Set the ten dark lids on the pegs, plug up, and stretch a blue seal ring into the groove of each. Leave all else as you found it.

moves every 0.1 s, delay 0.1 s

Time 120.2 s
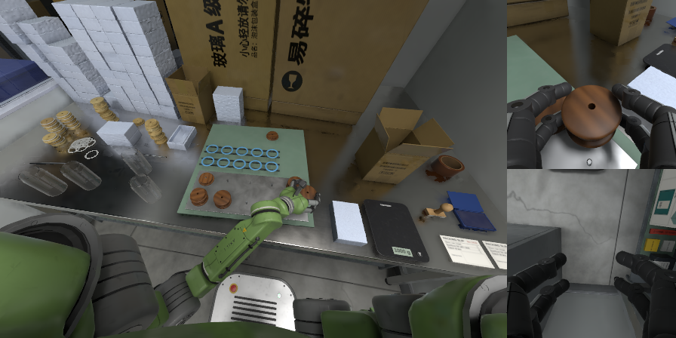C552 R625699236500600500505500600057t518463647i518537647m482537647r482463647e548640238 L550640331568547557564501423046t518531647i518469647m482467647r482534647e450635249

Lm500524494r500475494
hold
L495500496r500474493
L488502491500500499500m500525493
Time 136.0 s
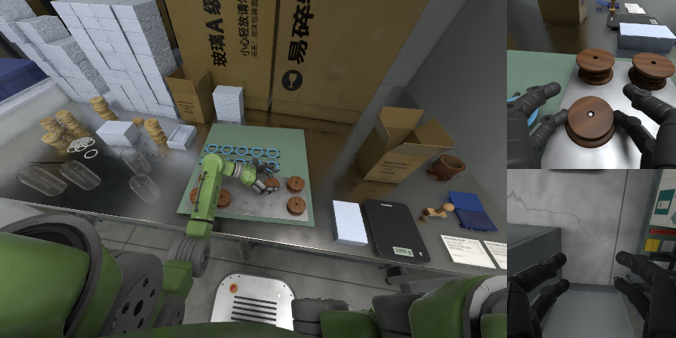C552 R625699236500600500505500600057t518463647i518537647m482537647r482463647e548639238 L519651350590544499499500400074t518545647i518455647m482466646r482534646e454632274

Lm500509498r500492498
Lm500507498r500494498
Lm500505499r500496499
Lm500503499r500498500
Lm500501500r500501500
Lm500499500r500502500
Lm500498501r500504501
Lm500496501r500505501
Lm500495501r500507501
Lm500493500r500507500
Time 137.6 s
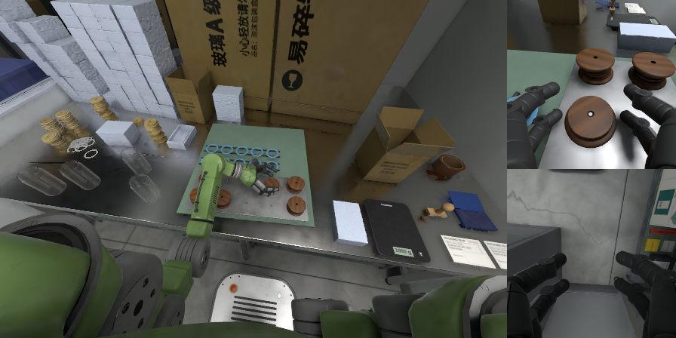C552 R625699236500600500505500600057t518463647i518537647m482537647r482463647e548639238 L519651350590545499499501400074t518545647i518455647m482455647r482545647e454632274

hold
R499497499e499497501 L500497499e499499500
R499491499e499492501 L500491499e499494500
R500484499e500487500 L499483499e499488500
R500481500e500485500 L499481499e499485500
R500483500e500485500 L499483499e499485500
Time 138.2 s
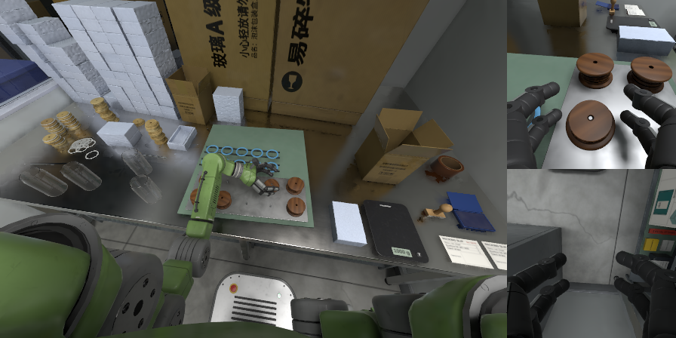C552 R625698236500600500505500600057t518463647i518537647m482537647r482463647e548639237 L519650350590545499499501400074t518545647i518455647m482455647r482545647e454632274

R499484499e500486500 L500484499e499485500
R500486499e500486500 L500485499e499486500
R500485499e500486500 L500485499e499486500
R500485499e500486500 L499485499e499486500
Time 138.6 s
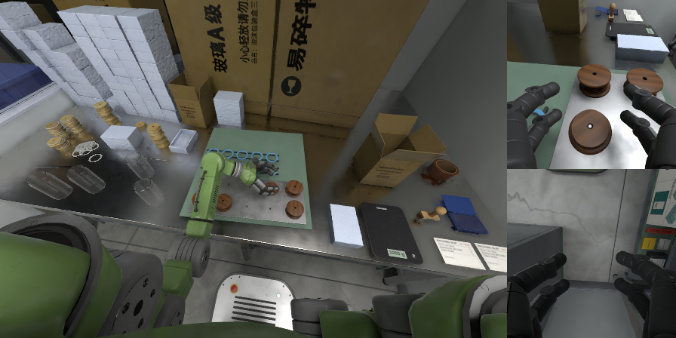C552 R625697236500600500505500600057t518463647i518537647m482537647r482463647e548639238 L519649350590545499499501400074t518545647i518455647m482455647r482545647e454632274

R499485499e499486501 L499485499e499486500
R499486499e499486501 L499485499e499486500
R499486499e500486500 L500485499e499486500
R500486500e500486500 L500486499e499486500
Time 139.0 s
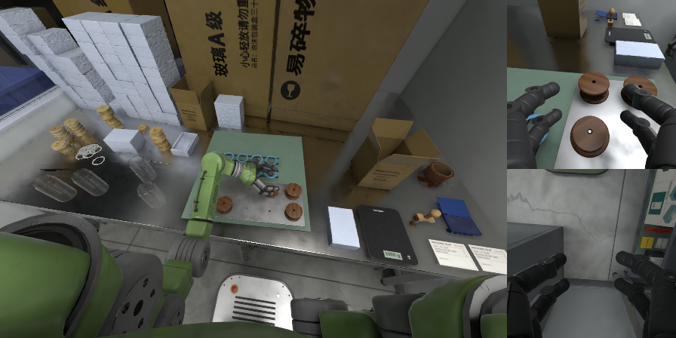C552 R625697236500600500505500600057t518463647i518537647m482537647r482463647e548639238 L519649350590545499499501400074t518545647i518455647m482455647r482545647e454632274

R500486500e500486500 L499486499e499486500
R500486499e500486500 L499487499e499486500
R499486499e499486501 L499486499e499486500
R499485499e499486501 L500485499e500486500
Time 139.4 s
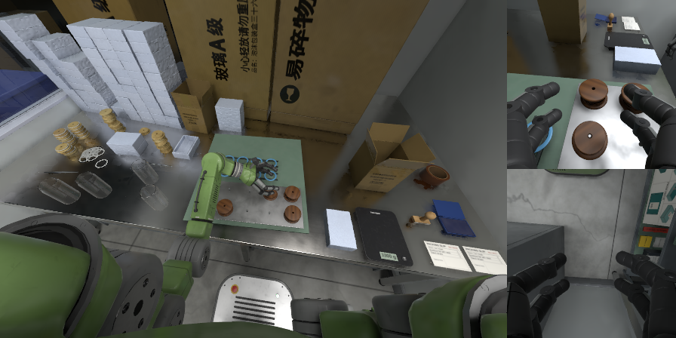C552 R625697236500600500505500600057t518463647i518537647m482537647r482463647e548639237 L519649350590545499499501400074t518545647i518455647m482455647r482545647e454632274

R500486499e500486500 L500485499e500486500
R500485499e500486500 L499485500e499486500
R499486499e500486500 L499486499e499486500
R499487500e499486501 L499487499e499486500
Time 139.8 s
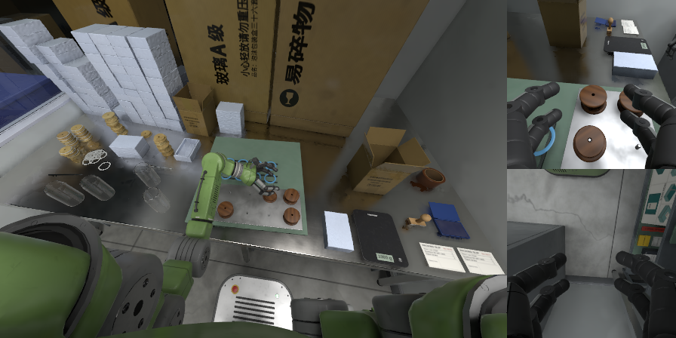C552 R625697236500600500505500600057t518463647i518537647m482537647r482463647e549639237 L519649350590545499499501400074t518545647i518455647m482455647r482545647e454632274

Re499488500 L500492499e499488499
hold
hold
R500499499
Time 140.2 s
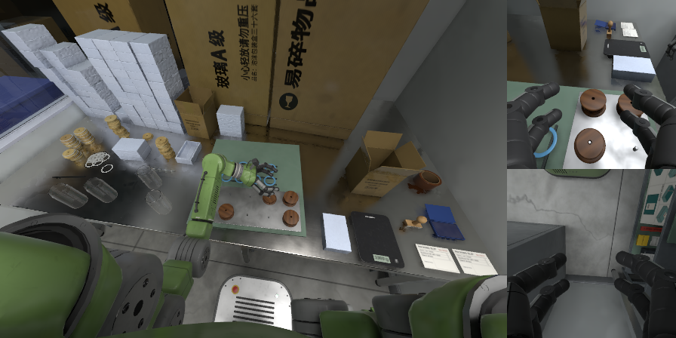C552 R625699236500600500505500600057t518463647i518537647m482537647r482463647e548639238 L519651350590544499499501400074t518545647i518455647m482455647r482545647e454632274

L499499499
hold
B498506500
B495517501
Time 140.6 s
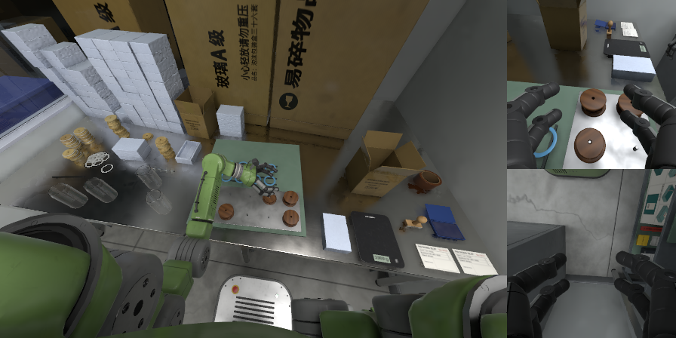C552 R625699236500600500505500600057t518463647i518537647m482537647r482463647e548639237 L519651350590545499499501400074t518545647i518455647m482455647r482545647e454632274

L498499499500500499500 B491531502
B488544504
B485554504
B484560504
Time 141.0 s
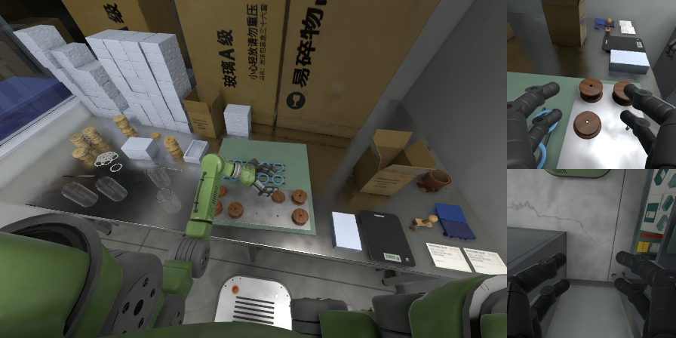C552 R623699236499600500505500600057t518463647i518537647m482537647r482463647e549639238 L518651350590544499499500400074t518545647i518455647m482455647r482545647e455632274

L498499499 B483560504
B484558505
B486552504
B488542503
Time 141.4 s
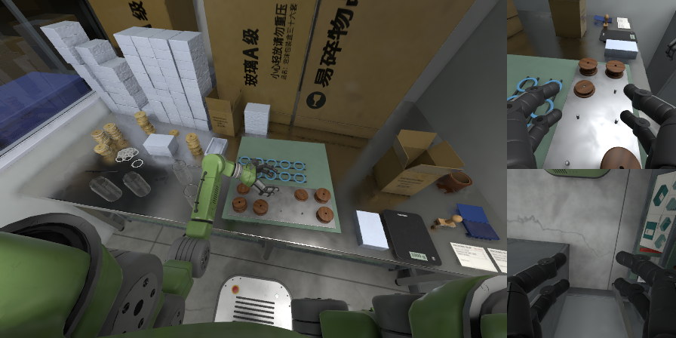C552 R626698236500600500505500600057t518463647i518537647m482537647r482463647e552639238 L520651350590544499499500400074t518545647i518455647m482455647r482545647e458632275

B491529502
B495516501
hold
hold
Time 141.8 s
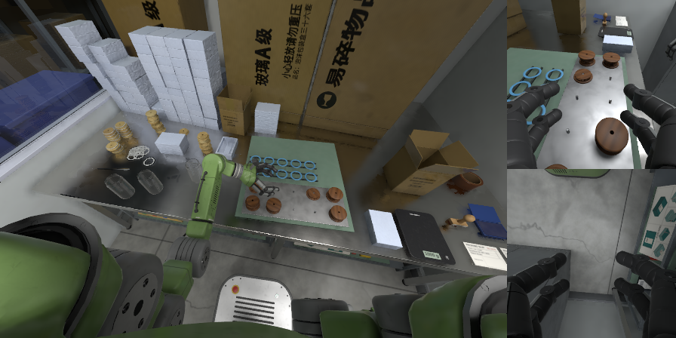C552 R627698236500600500505500600057t518463647i518537647m482537647r482463647e551639238 L521650350590543499499501400074t518545647i518455647m482455647r482545647e457632275

hold
hold
hold
R498495502500499499500 L494498501500498499500
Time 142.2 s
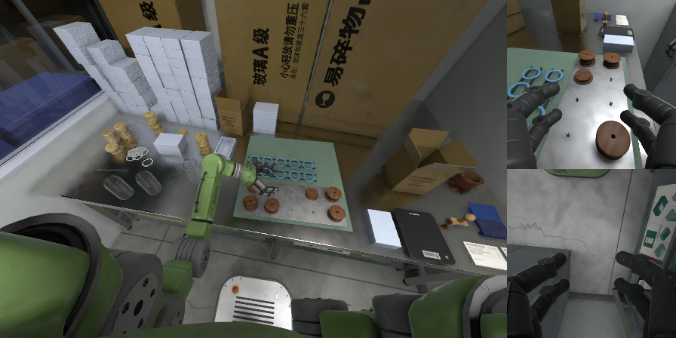C552 R625699236499600500505500600057t518463647i518537647m482537647r482463647e548639237 L519651350590544499499500400074t518545647i518455647m482455647r482545647e453632274

R503479520501492498500 L483491513500491499500
R509462539501485497500 L470485524500484500500t500497500i500503500m500503500r500497500
R512453549502482496500 L456484522500486500500t500495500i500505500m500505500r500495500
R512451551502481495500 L447487511500493499500r500495500
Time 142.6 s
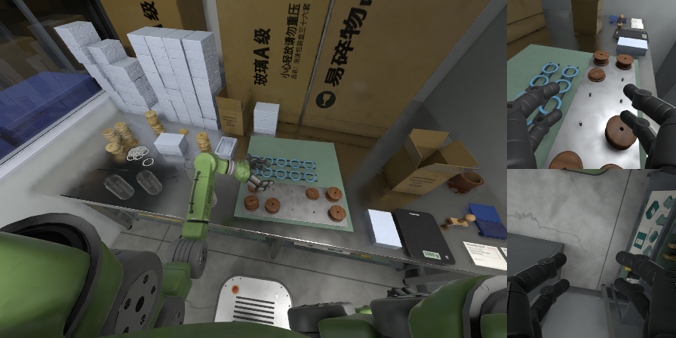C552 R628688247503600500491500600057t518463647i518537647m482537647r482463647e549638238 L511647357589544512513500401072t518544647i518456647m482456647r482544647e453632273

R511450551502480495500 L444490503t500495500i500505500m500505500r500495500
R510450551502480496500 L444491499500502499500t500498500i500503500m500503500r500497500
R510451552503481496500 L445492497500504499500t500494499i500509499m500509499r500491499
R509452552504482495500 L445493496500505499500t500499500i500501500m500501500r500499500
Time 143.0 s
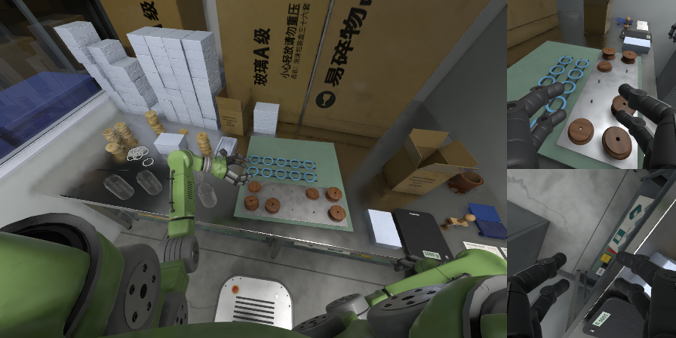C552 R632668268509599504464499593057t518463647i518537647m482537647r482463647e557632240 L488643358590542514515500401062t518539647i518461647m482461647r482539646e448630274

R505453552504482494500 L446493496500505499500t500494499i500508499m500508499r500492499
R501453553505482494500 L445492496500505499500t500501500i500498500m500498500r500502500
R497455554506482493500 L445492496500506500500
R494456555508483493500 L449493496501505500500r500504501
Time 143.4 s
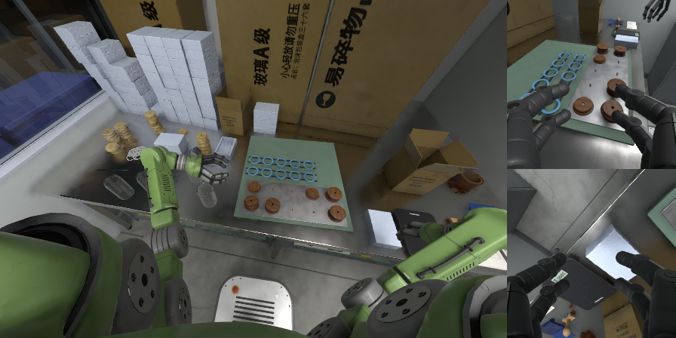C552 R634649290515598513441499581057t518463647i518537647m482537647r482463647e565624246 L465640356591540508509500400054t518535646i518465646m482466646r482535646e439625280

R490458555509484492500 L467496497501503500500
R487460555510484492500
R483463555510485491500
R478466554511485491500
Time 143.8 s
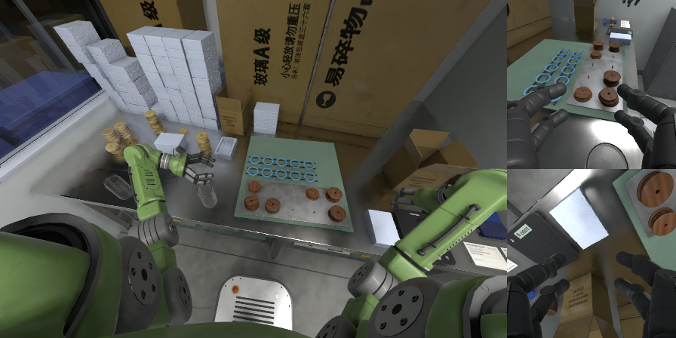C552 R630631314522593529424498565057t518463647i518537647m482537647r482463647e570618254 L455639355591540505505500400058t518537646i518463646m482463646r482538647e434618284

R467473552510485493500
R458479548508486494500
R452490538504488496500 L499499499
R449499528501489498500
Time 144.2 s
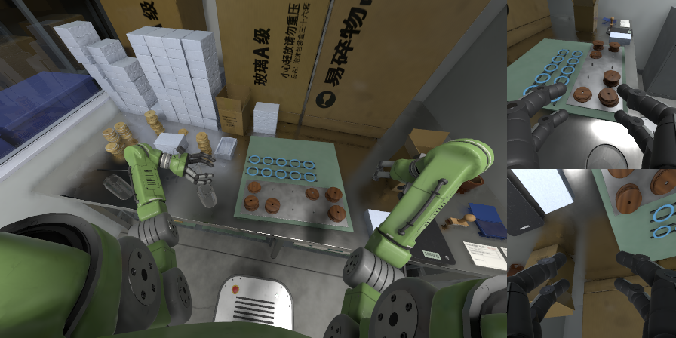C552 R615621336524587544412500548057t518463647i518537647m482537647r482463647e568618261 L455639355591540505505500400058t518537646i518463646m482463646r482538647e433618284

R447508518499491499500
R447514510497493501500
R448518504495495502500
R449521501493496502500e484504495
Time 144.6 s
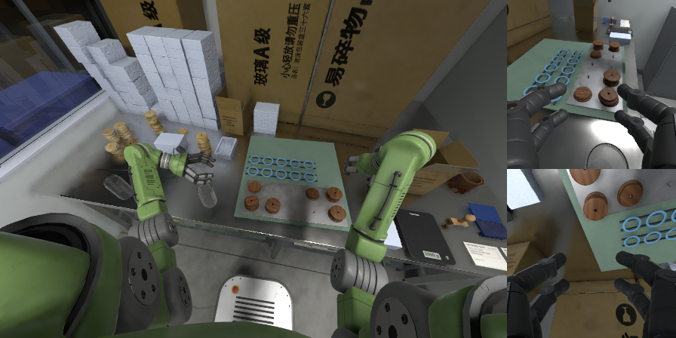C552 R593625343520588544407502537057t518463647i518537647m482537647r482463647e560620261 L455639355591540505505500400058t518537646i518463646m482463646r482538647e433618284

R449523499493496503500e485505496
R449524499493496503500
R449523498493496503500
R449523498492496503500
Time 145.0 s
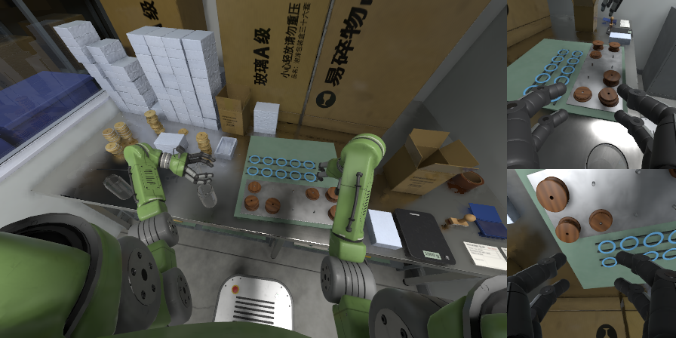C552 R572635343515592535405503532057t518463647i518537647m482537647r482463647e554621259 L455638355591540505505500400058t518537646i518463646m482463646r482538647e433618284

R449523498492496503500
R449523498493496503500
R449523498493496503500
R449523499493496503500
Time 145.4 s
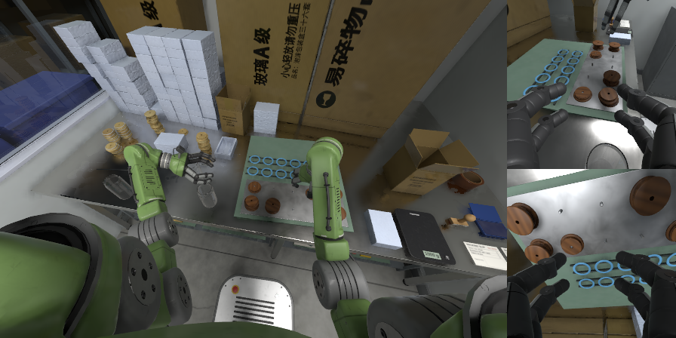C552 R550645342511596526404504527057t518463647i518537647m482537647r482463647e549621258 L455638355591540505505500400058t518537646i518463646m482463646r482538647e433618284

R449523499493496503500
R449523499493496503500e487501511
R450522498493496503500e486501513
R449523498493496504500e485500514
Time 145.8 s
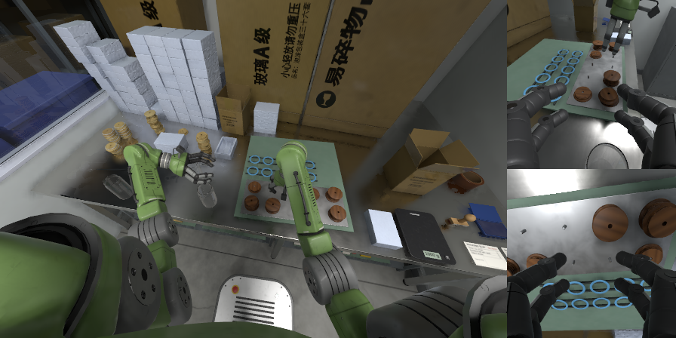C552 R528654342507599516402503521057t518463647i518537647m482537647r482463647e544620262 L455638355591540505505500400058t518537646i518463646m482463646r482538647e434617284

R449522499493496504500e483498516
R450523499493496503500e482499518 Le500499501
R450523499493496503500
R453521498494497503500
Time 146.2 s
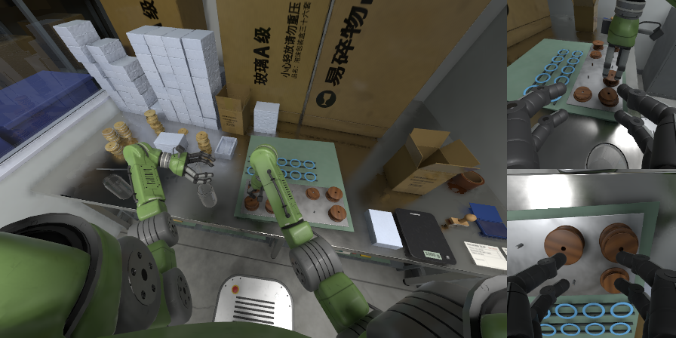C552 R507664341503600505401502515057t518463647i518537647m482537647r482463647e537619268 L455638355591540505505500400058t518537646i518463646m482463646r482538647e434617284

R470512498496498502500
R489504499
hold
hold
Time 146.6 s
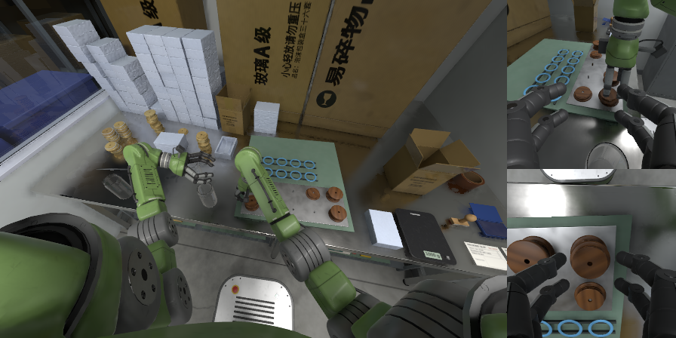C552 R496669340501600500401501513057t518463647i518537647m482537647r482463647e531618273 L455638355591540505505500400058t518537646i518463646m482463646r482538647e434617284

hold
hold
R502499499 L501500499
L502499498
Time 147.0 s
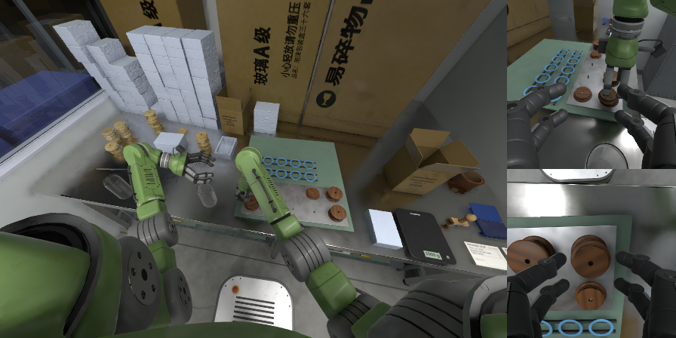C552 R496669341501600500401501513057t518463647i518537647m482537647r482463647e531618273 L455638355591540505505500400058t518537646i518463646m482463646r482538647e434617284

R502499499 L503499498
hold
hold
hold
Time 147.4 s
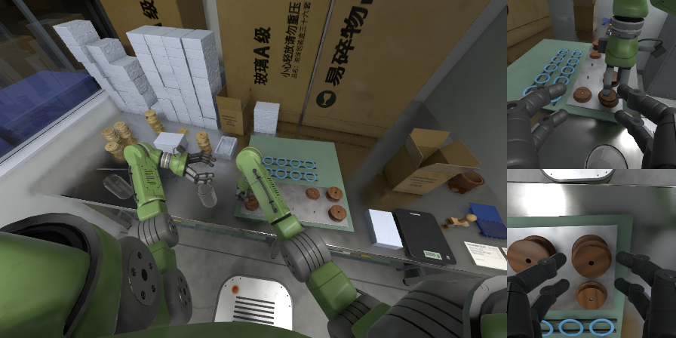C552 R496668341501600500401501513057t518463647i518537647m482537647r482463647e531618273 L455638355591540505505500400058t518537646i518463646m482463646r482538647e434617284

R501512502500500501500
R502524505
R503527504
R502522501
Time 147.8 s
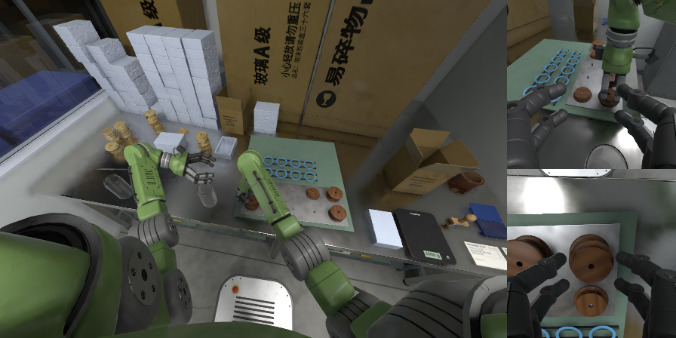C552 R497675342500600500401500513057t518463647i518537647m482537647r482463647e532620274 L455638355591540505505500400058t518537646i518463646m482463646r482538647e434617284

R501512499
R500504499
hold
Rt500503500i500497500m500497500r500503500
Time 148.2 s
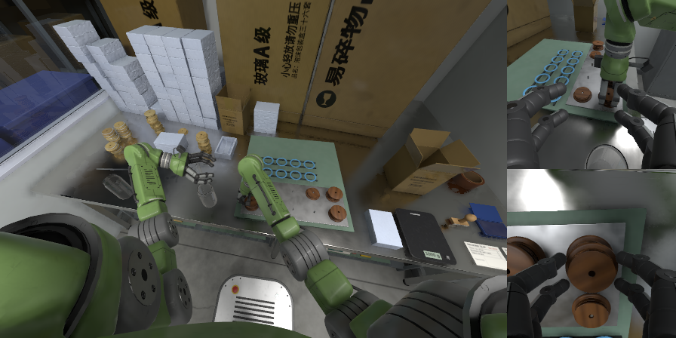C552 R497680343500600500401500513057t518463647i518537647m482537647r482463647e532622274 L455638355591540505505500400058t518537646i518463646m482463646r482538647e434617284

Rt500509500i500491500m500491500r500509500
Rt500502499i500497499m500497499r500503499
Rt500506499i500491498m500491498r500509498
Rt500504500i500499500m500499500r500501500
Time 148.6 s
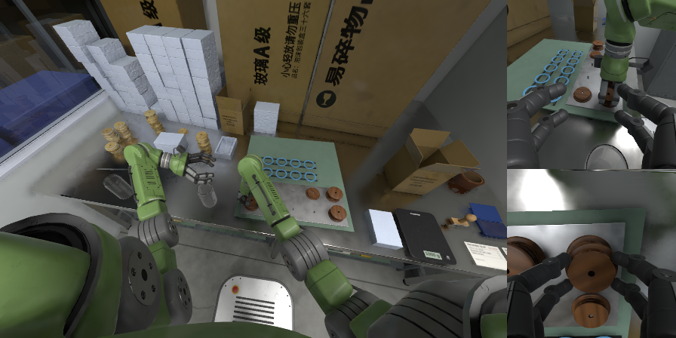C552 R497680343500600500401500513048t518468646i518532646m482532646r482468646e532622274 L455638355591540505505500400058t518537646i518463646m482463646r482538647e434617284

Ri500500501m500501500r500500501
Rt500501500i500497500m500497500r500503500
Rt500504499i500490498m500490498r500509498
Rt500506498i500486497m500486497r500512497
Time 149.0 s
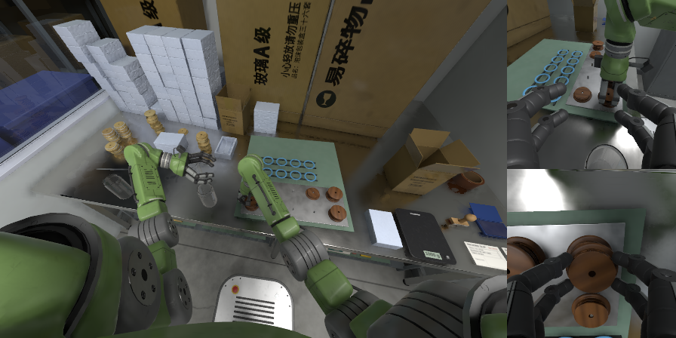C552 R497679343500600500401500513045t518470647i518532647m482532646r482469647e532622274 L455638355591540505505500400058t518537646i518463646m482463646r482538647e434617284

Rt500504498i500491498m500491498r500508498
Rr500509498
Rt500506499i500490498m500491498r500510498
Rt500507499i500489498m500490498r500512498
R502498499t500508498i500487497m500489497r500513497
R505485500
R511473504
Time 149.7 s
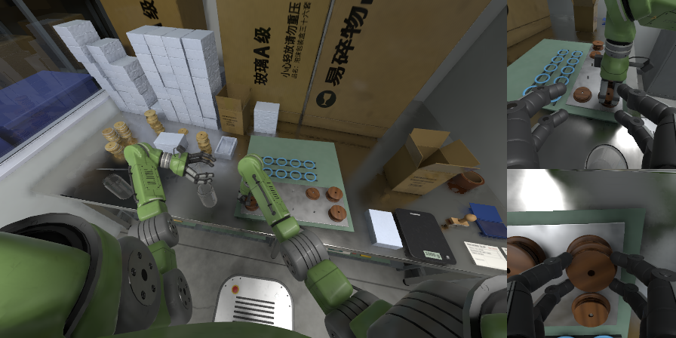C552 R497679343500600500401500513042t519471646i518529646m482529646r482471646e532622274 L455638355591540505505500400058t518537646i518463646m482463646r482538647e434617284

R526476512
R541490519
R549498524
R551500525
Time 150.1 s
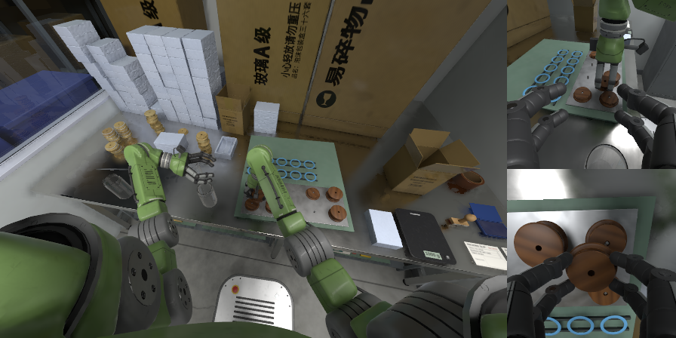C552 R507671347500600500401500513042t519471646i518529646m482529646r482471646e535619276 L455638355591540505505500400058t518537646i518463646m482463646r482538647e434617284

R551501524
R550502523
R550501523
R550501524
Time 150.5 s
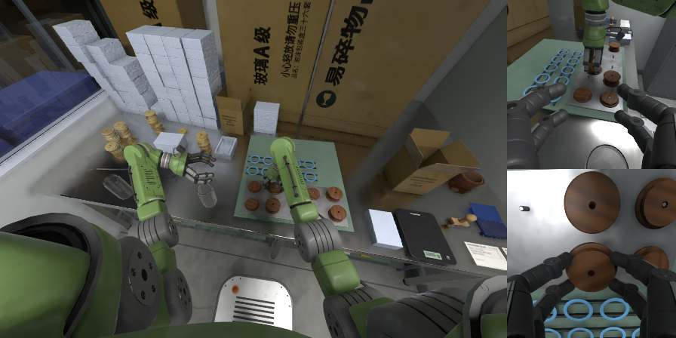C552 R527672358499600499401499513042t519471646i518529646m482529646r482471646e542618282 L455638355591540505505500400058t518537646i518463646m482463646r482538647e434617283

R550501524
R547501522
R530500514
R511499504
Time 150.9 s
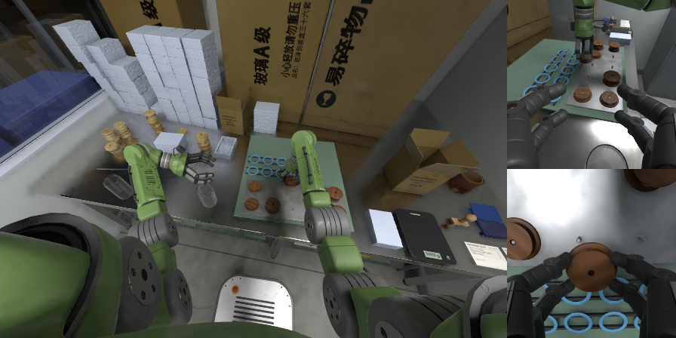C552 R548673368499600499401500513042t519471646i518529646m482529646r482471646e549615291 L455638355591540505505500400058t518537646i518463646m482463646r482538647e434617283

hold
R499499498
R499500498
R499504490
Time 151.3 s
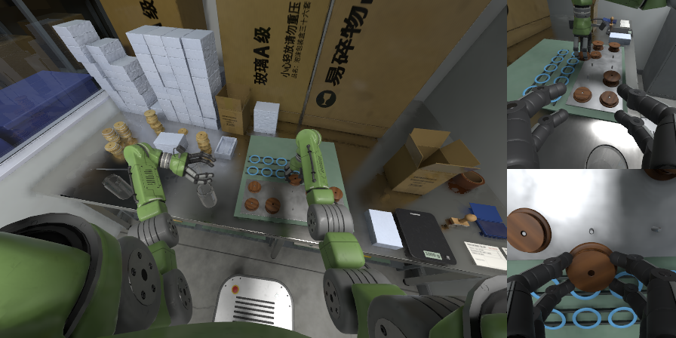C552 R550673369500600500401500513042t519471646i518529646m482529646r482471646e550615292 L455638355591540505505500400058t518537646i518463646m482463646r482538647e434617283

R497509481
R496512475
R496511476
R498507483
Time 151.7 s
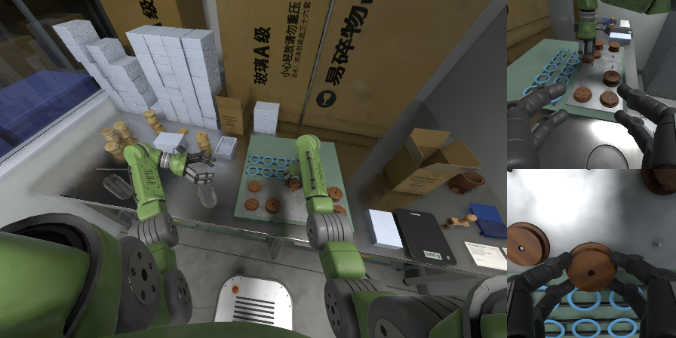C552 R549676363500600500401500513042t519471646i518529646m482529646r482471646e550619286 L455638355591540505505500400058t518537646i518463646m482463646r482538647e434617283

R499504491500499500500t499507499i501488497m501488497r501512497
R500503497
R501505499500500500500
R501506499
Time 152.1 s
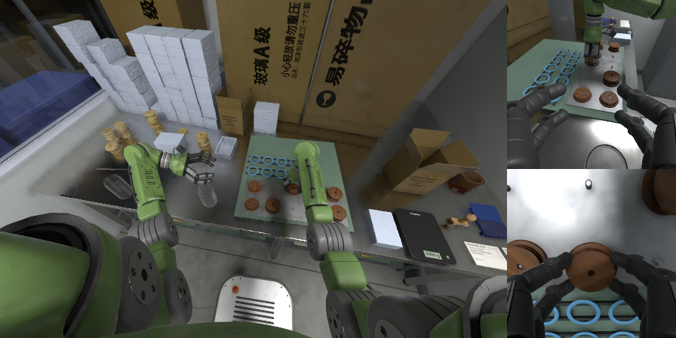C552 R548679359500600500401500512042t519471646i518529646m482529646r482471646e549622282 L455638355591540505505500400058t518537646i518463646m482463646r482538647e434617284

R501506499
hold
hold
L500499499
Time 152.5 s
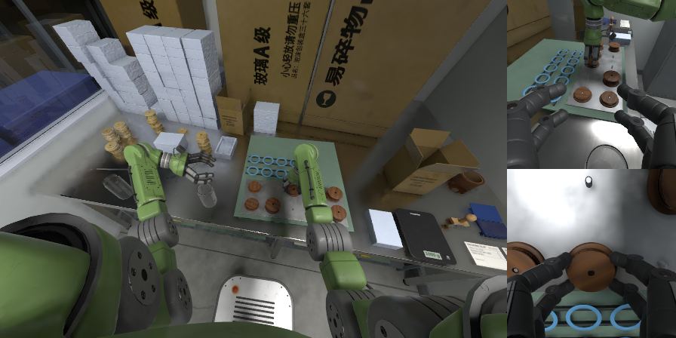C552 R549681359500600500401500512042t519471646i518529646m482529646r482471646e549622281 L455638355591540505505500400058t518537646i518463646m482463646r482538647e434617284

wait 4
R500499498
hold
hold
R500500499
hold
R500502499
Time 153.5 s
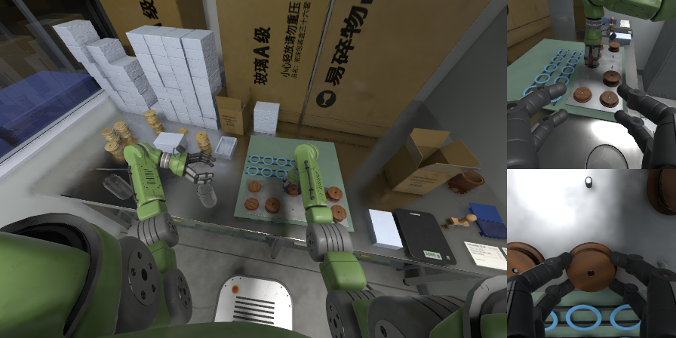C552 R548681359500600500401500512042t519471646i518529646m482529646r482471646e549623281 L455638355591540505505500400058t518537646i518463646m482463646r482538647e434617284

R500507499
R500508499t500504499i500494499m500494499r500506499
Rt500501500i500500501m500500501r500501500
Rt500499500i500501500m500501500r500499500
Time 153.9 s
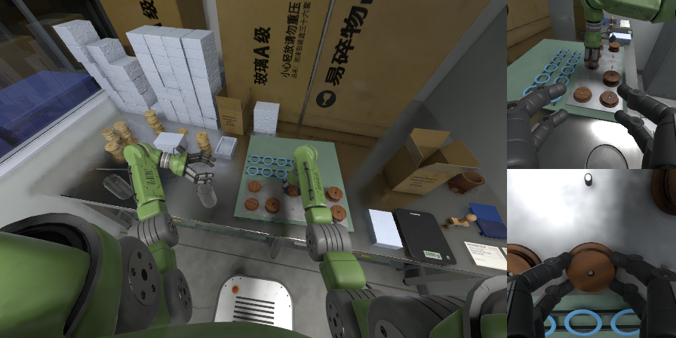C552 R548684359500600500401500512042t519470646i518529646m482529646r482470646e549623281 L455638355591540505505500400058t518537646i518463646m482463646r482538647e434617284

R500501498t500498500i500502500m500502500r500499500
Rt500498500i500502500r500498500
Rt500497500i500503500m500503500r500498500
Rt500495500i500506500m500506500r500495500
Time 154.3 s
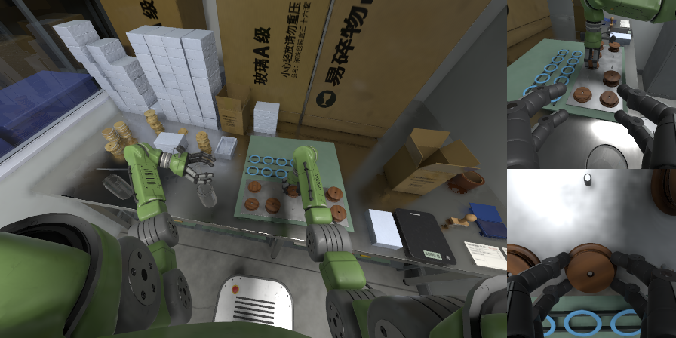C552 R548684359500600500401500512047t519468647i518531646m482531646r482467646e549623281 L455638355591540505505500400058t518537646i518463646m482463646r482538647e434617284

Rr500494500
Rr500496500
Rr500499500
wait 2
R501485499
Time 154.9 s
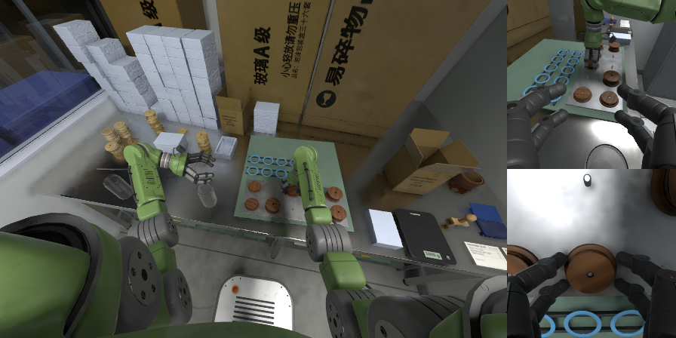C552 R548684359500600500401500512057t519463647i518536646m482536646r482463646e549623281 L455638355591540505505500400058t518537646i518463646m482463646r482538647e434617284

R500470498t500497500i500503500m500503500r500498500
R494465494t500492500i500508500m500508500r500493500
R485471487
R475482479
